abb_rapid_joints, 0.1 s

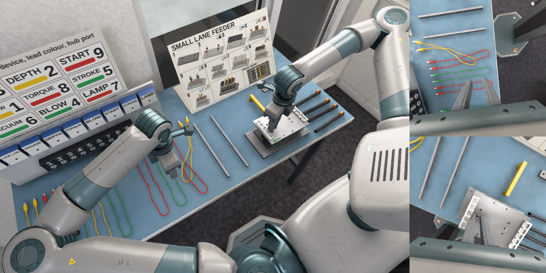R joints 109 39 -106 132 -81 77 73, 443 -155 968, 0 0 -100, 29 -96 0, 13. L joints 106 58 -90 130 105 -95 -17, 450 278 1039, 0 0 -100, -100 0 0, 32. Torso joints 673. Base. Camera 96 315 1775, 47 -23 -85, -50 -87 -4
T_ROB_R: MoveAbsJ [109.4,39.1,-106.2,132.0,-81.4,77.2,72.9], vmax, fine, tool0;
T_ROB_R: g_MoveTo 13.0;
T_ROB_L: MoveAbsJ [106.4,58.2,-89.9,129.7,105.5,-95.1,-17.4], vmax, fine, tool0;
T_ROB_L: g_MoveTo 31.8;
Set_torso [673.5];
Set_base [0.0,0.0,0.0];

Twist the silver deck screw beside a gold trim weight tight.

T_ROB_R: MoveAbsJ [107.8,39.9,-104.3,131.6,-81.7,79.0,35.1], vmax, fine, tool0;
